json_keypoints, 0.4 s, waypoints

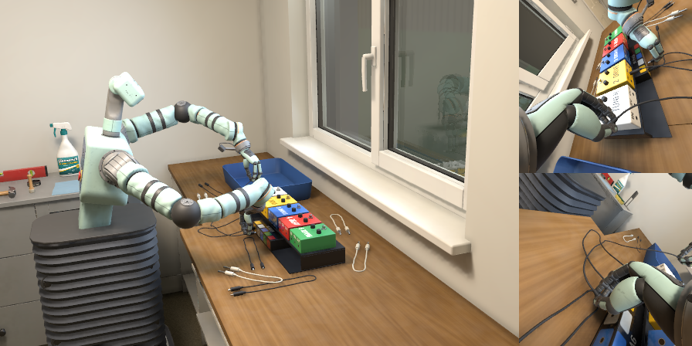R 500 -293 33, 0 0 -100, -16 99 0, 5, tips 14 30 104, 20 47 105, 6 47 105. L 598 -59 153, 0 0 -100, -54 84 0, 5, tips 13 -30 104, 21 -46 105, 5 -48 105. Base. Camera 8 -2089 804, 28 92 -29, 95 -31 -5
{"right": {"points": [500.2, -293.5, 153.3, 501.7, -305.6, 33.3, 497.6, -281.1, 33.3], "thumb": [13.5, 29.6, 104.2], "index": [20.3, 47.2, 104.9], "middle": [6.2, 46.9, 104.7]}, "left": {"points": [598.5, -58.8, 272.8, 591.6, -48.7, 152.8, 605.2, -69.6, 152.8], "thumb": [12.8, -29.7, 104.0], "index": [20.8, -46.4, 105.5], "middle": [5.1, -48.1, 105.3]}, "base": [0.0, 0.0, 0.000]}

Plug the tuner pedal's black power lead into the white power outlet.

{"right": {"points": [508.6, -293.8, 153.3, 509.5, -303.8, 33.3, 506.2, -284.0, 33.3], "thumb": [13.1, 46.6, 97.4], "index": [18.9, 40.1, 102.5], "middle": [4.7, 36.6, 99.2]}, "left": {"points": [598.7, -59.2, 272.9, 593.1, -51.1, 152.8, 604.0, -67.9, 152.9], "thumb": [14.7, -48.4, 96.4], "index": [17.9, -38.2, 101.5], "middle": [4.3, -39.5, 100.5]}, "base": [0.0, -0.3, 0.000]}
